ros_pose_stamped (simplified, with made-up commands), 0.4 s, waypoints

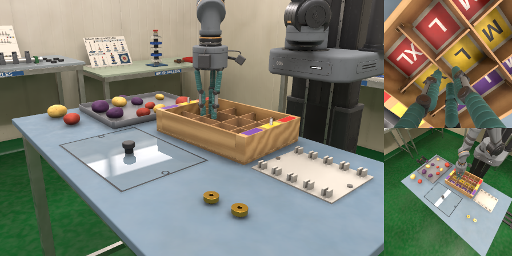R 425 -70 57, 0 0 -100, -6 100 0, 23. Base. Camera 1079 649 336, -60 -74 -32, -77 63 0
pose: {position: {x: 0.4254, y: -0.0697, z: 0.0574}, orientation: {x: -0.029, y: 1.000, z: 0.001, w: 0.000}}
gripper: {position: 0.0225}
base: {forward: 0.0000, left: 0.0000, turn_left: 0.000}

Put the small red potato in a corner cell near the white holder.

pose: {position: {x: 0.4297, y: -0.1119, z: 0.1174}, orientation: {x: 0.022, y: 1.000, z: 0.000, w: 0.000}}
gripper: {position: 0.0525}
base: {forward: 0.0000, left: -0.0001, turn_left: 0.000}
